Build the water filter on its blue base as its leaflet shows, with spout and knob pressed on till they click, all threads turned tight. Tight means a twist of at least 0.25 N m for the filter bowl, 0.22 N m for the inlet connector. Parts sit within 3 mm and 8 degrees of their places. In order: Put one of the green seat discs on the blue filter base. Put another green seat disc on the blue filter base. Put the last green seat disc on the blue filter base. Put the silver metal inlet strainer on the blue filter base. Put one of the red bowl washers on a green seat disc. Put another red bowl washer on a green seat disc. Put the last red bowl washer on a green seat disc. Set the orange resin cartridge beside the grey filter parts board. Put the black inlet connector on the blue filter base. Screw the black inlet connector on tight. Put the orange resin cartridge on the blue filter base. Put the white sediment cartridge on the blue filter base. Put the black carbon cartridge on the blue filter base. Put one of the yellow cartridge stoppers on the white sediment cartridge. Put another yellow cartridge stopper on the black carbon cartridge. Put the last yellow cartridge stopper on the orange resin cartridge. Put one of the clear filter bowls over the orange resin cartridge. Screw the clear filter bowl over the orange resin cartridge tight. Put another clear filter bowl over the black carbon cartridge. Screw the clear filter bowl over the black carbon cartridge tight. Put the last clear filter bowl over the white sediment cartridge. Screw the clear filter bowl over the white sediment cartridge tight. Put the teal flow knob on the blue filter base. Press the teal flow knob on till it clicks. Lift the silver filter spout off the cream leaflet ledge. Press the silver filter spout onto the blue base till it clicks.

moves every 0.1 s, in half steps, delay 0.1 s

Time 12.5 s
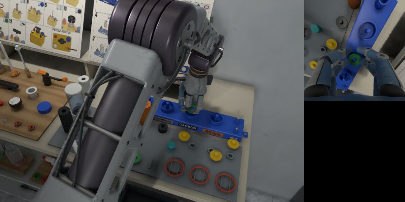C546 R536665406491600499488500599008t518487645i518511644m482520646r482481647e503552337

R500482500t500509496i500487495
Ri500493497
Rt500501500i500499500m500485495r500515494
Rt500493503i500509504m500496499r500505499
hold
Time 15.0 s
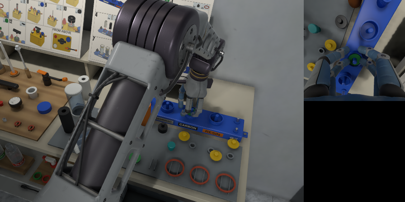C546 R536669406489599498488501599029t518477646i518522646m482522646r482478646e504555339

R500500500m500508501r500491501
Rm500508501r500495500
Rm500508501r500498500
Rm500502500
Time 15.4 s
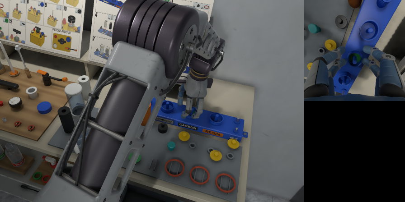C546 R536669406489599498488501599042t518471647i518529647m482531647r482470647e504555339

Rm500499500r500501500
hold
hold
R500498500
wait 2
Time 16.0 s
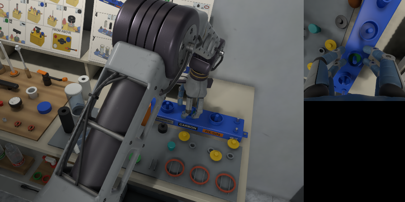C546 R536669406489599498488501599042t518471647i518529647m482530647r482471647e504555339

hold
R500496500
R498482496
R488466488500498500500
R464464464502490501500
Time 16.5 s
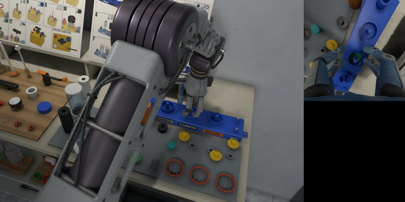C546 R535665404489599497487501599042t518471647i518529647m482530647r482471647e503552337

R439472439503482499500
R424486425501474498500
R418502424499468497500
R419512422501464498500
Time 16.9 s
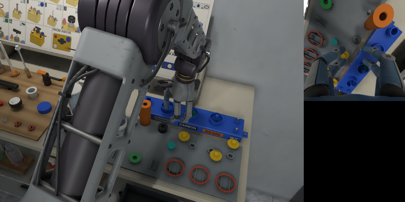C546 R522661392490599497472500596042t518471647i518529647m482530647r482471647e496541329

R419516422501462498500
R419518422501462498500
R418522424501464498500
R421524426501470498500
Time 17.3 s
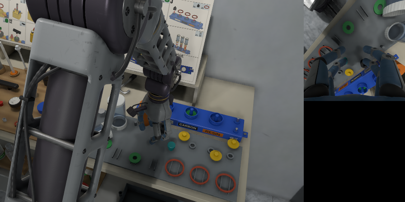C546 R503665375493600496446499584042t518471647i518529647m482530647r482471647e486532322

R428528430500476500500
R447530449500486500500
R469530470500494500500
R487518487
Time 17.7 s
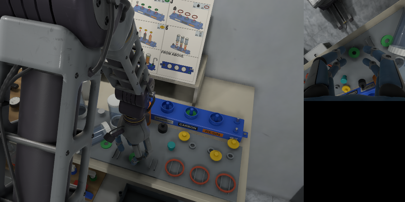C546 R489672362495600496434499575042t518471647i518529647m482530647r482471647e479528319

hold
hold
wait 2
R500510500
R499522497
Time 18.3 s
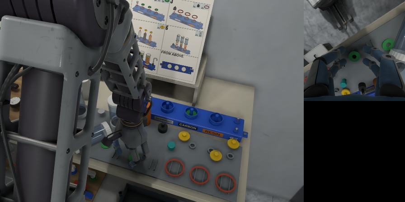C546 R489673361494600496434499575042t518471647i518529647m482530647r482471647e479529320

R499526497
R500522500
R500512500
R500504500
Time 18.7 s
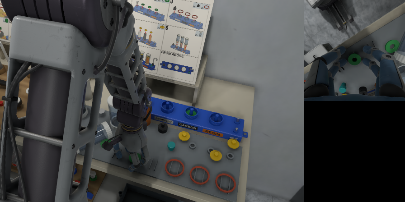C546 R488678361494600496434499575042t518471647i518529647m482530647r482471647e480531323

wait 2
Rt500502500i500498500m500498500r500502500
Rt500505500i500495500m500494500r500506500
Rt500509500i500491500m500491500r500509500
Rt500510500i500489500m500489500r500511500
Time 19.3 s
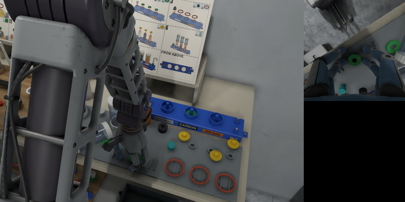C546 R488678361494600496434499575038t518473647i518528647m482528647r482473647e480531323

Rt500501500i500498500m500498500r500502500
Rt500502498i500496498m500494497r500506497
Rt500502498i500496497m500492496r500508496
Rt500506499i500493498m500489497r500511497
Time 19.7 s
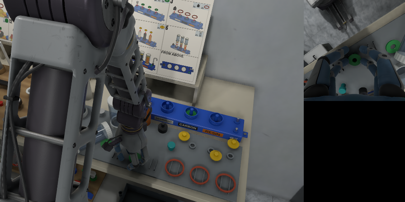C546 R488678361494600496434499575024t518479646i518520646m482523647r482478647e480531323

Rt500505499i500494498
Rt500504499i500494499m500490498r500510498
Rt500503499i500495499m500488497r500511497
Rt500503499i500495499m500487496r500513496
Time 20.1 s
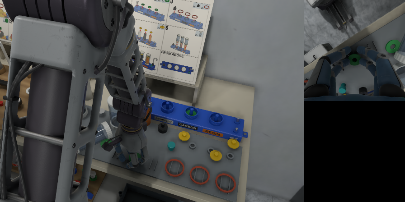C546 R489678361495600496434499575010t518486644i518512643m482520646r482480646e480531323

Rt500503499i500496498m500486495r500514495
Rt500503499i500496498m500485495r500516495
Rt500503499i500496498m500483494r500517494
Rt500503499i500496499m500482494r500518494
Rt500503499i500496499m500481493r500519493
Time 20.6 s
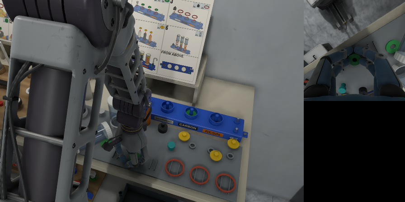C546 R489678361495600496434499575000t518490643i518506641m482520646r482480646e480531323

Ri500497499m500480493
Rt500502499
Rt500496502i500506503m500489497r500511497
Rt500491503i500512504m500496499r500504499
Rt500494502i500508503m500493498r500507498
Rt500502499i500497499m500485495r500515495
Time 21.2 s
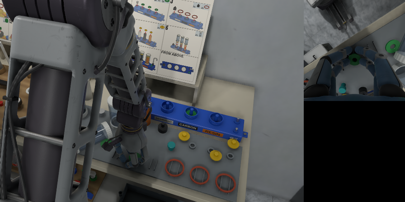C546 R488678361495600496434499575012t518485645i518513644m482520646r482480646e480531323

Rt500509496i500488495m500480492r500520492
Ri500489495
Rt500504498i500494497
Rt500499501i500501501m500484495r500516495
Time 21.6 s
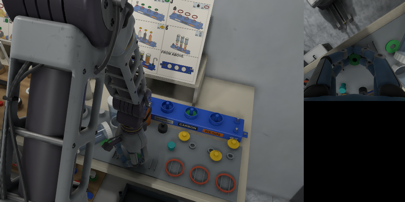C546 R488678361495600496434499575000t518491642i518505641m482520646r482480646e480531323

Rt500492503i500511504m500495498r500505498
Rt500492503i500512504m500496499r500504499
Rt500498501i500503501m500489497r500511497
Rt500507497i500491496m500482493r500518493
Rt500509497i500487495m500480493r500520493
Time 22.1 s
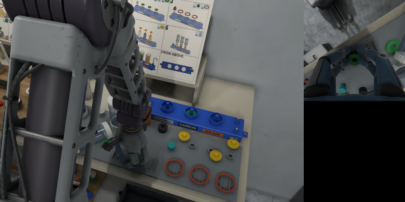C546 R489678361495600496434499575007t518487644i518511643m482520646r482480646e480531323

Ri500491496
Rt500502499
Rt500499500i500501500m500484494r500516494
Rt500492502i500511504m500495498r500505498
Rt500492503i500512504m500496499r500504499
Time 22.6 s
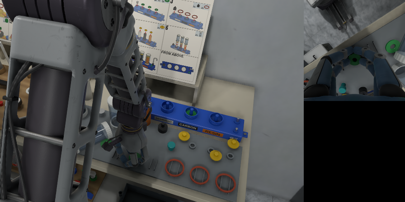C546 R489678361495600496434499575000t518491643i518505641m482520646r482480646e480531323

Rt500498501i500503501m500489496r500511496
Rt500507497i500491496m500482493r500518493
Rt500509497i500487495m500480493r500520493
Ri500491497
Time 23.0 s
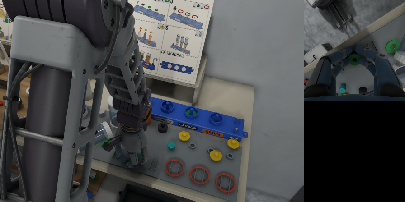C546 R489678361495600496434499575002t518490643i518508642m482520646r482480646e480531323

Rt500502500i500497499
Rt500499500i500501500m500484494r500516494
Rt500492503i500511504m500495499r500505499
Rt500491503i500512504m500496499r500504499
Rt500498500i500503501m500489496r500511496
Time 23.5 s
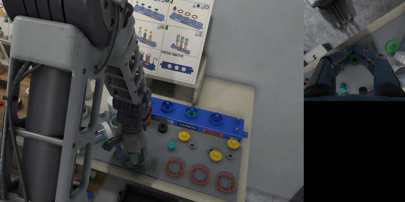C546 R489678361495600496434499575011t518485645i518512644m482520646r482480646e480531323

Rt500507497i500491496m500482493r500518493
Rt500509496i500487495m500480492r500520492
hold
Rt500502499i500496498
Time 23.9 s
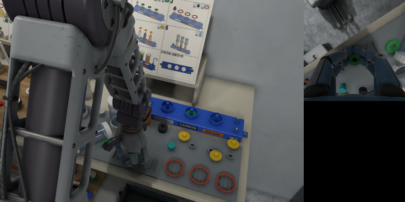C546 R489678361495600496434499575000t518491642i518505641m482520646r482480646e480531323

Rt500499501i500502501m500484495r500516495
Rt500492503i500511504m500495498r500505498
Rt500492503i500512505m500496499r500504499
Rt500498500i500503501m500489496r500511496
Rt500507497i500491496m500482493r500518493
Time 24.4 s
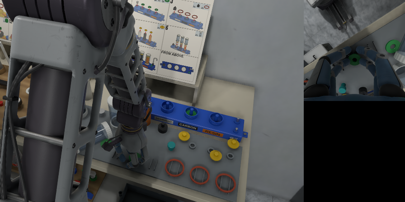C546 R489678361495600496434499575013t518485645i518514645m482520646r482480646e480531323

Rt500509497i500487495m500480493r500520493
R500502500t500506498i500491496
R509488505500502500500i500496499
R522472514500504500500t500499500i500501500m500484494r500516494
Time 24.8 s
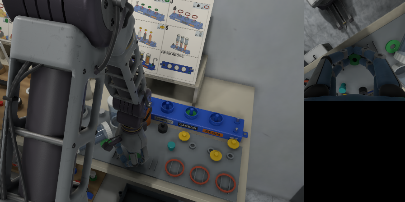C546 R489677361495600496434499575000t518492642i518505641m482520646r482481646e480531323

R551464531500514500500t500492503i500511504m500495498r500505498
R577466547500524500500t500491503i500512504m500496498r500504498
R591470554500534500500t500498501i500503501m500489496r500511496
R595476556500542500500t500507497i500491496m500482493r500518493
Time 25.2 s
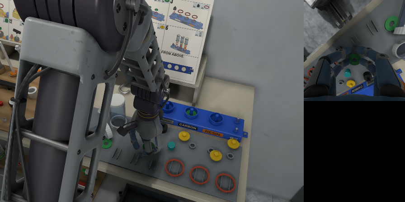C546 R502670369494600497445499583013t518484645i518514644m482520646r482480646e484530320

R595480556500546500500t500509497i500487495m500480493r500519493
R593482555498546499500i500491496r500519492
R593484555499546497500i500497498
R593486555501548498500t500499500i500502501m500485494r500516494
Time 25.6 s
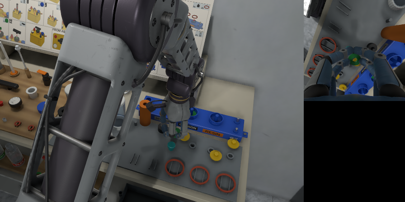C546 R523666381493600498476500597000t518491643i518505641m482520646r482480646e494535323

R593484555501546498500t500492503i500511505m500495499r500505499
R594486557501544498500t500491503i500512505m500496499r500504499
R594490557501538498500t500498501i500503501m500489496r500511496
R590494553500530500500t500507497i500490496m500482493r500518493
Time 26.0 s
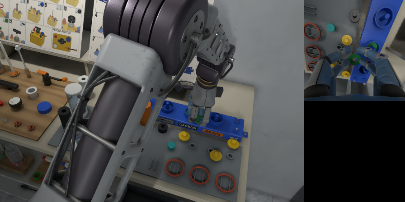C546 R546662394494600501514500599014t518484645i518514645m482520647r482480646e506547329

R567504541500518500500t500509496i500487494m500481492r500520492
R541512525501508498500i500491496
R519510511t500502499
Rt500499501i500502501m500485494r500516494
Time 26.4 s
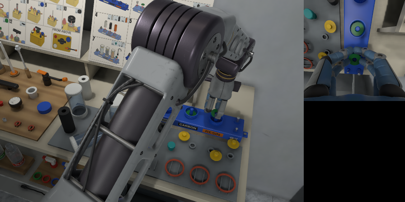C546 R557663400494600501522500597000t518491642i518505641m482520647r482481646e512554333

Rt500492503i500511504m500495498r500505498
Rt500492503i500512504m500496498r500504498
Rt500498501i500503501m500489496r500511496
Rt500507497i500491496m500482493r500518493
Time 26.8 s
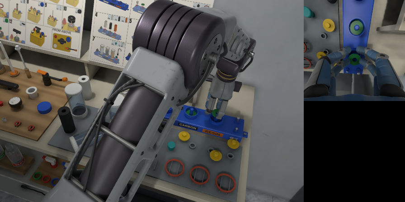C546 R557664400494600502522500597013t518484645i518514644m482520646r482480646e512554333

R500500500500502500500t500509497i500487495m500480493r500520493
Ri500491497
R500500500500500500500t500502499
Rt500499500i500502501m500484494r500515494
Rt500492503i500511504m500495498r500505498
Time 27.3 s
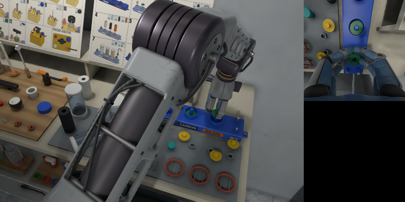C546 R557664400494600502523500597000t518491643i518505641m482520647r482481647e512554333

R500502500501500503500t500492503i500512504m500496498r500504498
R500504500t500497501i500504501m500490496r500510496
R503508499t500507497i500491496m500483493r500517493
R500510500t500509496i500487494m500480492r500520492
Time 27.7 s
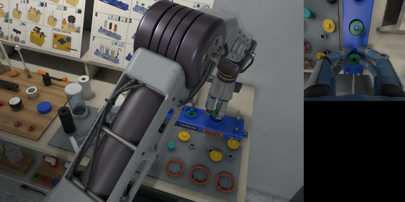C546 R557664400493600502523500597012t518485645i518513644m482520646r482480646e513555333

R500510500i500491496
R500510500t500502499
R500512500t500499501i500501501m500483494r500517494
R500512500t500493503i500510504m500494498r500506498
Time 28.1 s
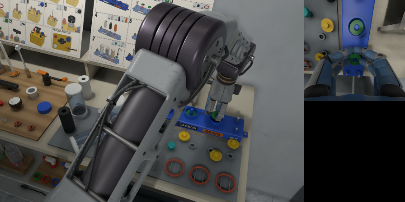C546 R557667400493600502523500597000t518491642i518505641m482520646r482480646e513556334

R500510500t500492503i500512505m500496499r500504499
R500510500t500497501i500504502m500490497r500510497
R500508500t500506498i500492497m500483494r500517494
Rt500509496i500487494m500480492r500520492
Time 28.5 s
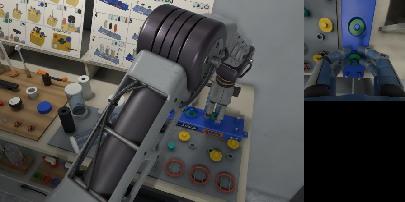C546 R557669400493600502523500597012t518485645i518513644m482520646r482480646e514557334

Rt500506497
Rt500502499i500496498
Rt500499501i500502501m500485494r500516494
Rt500492503i500511504m500495498r500505498
Rt500492503i500512505m500496499r500504499
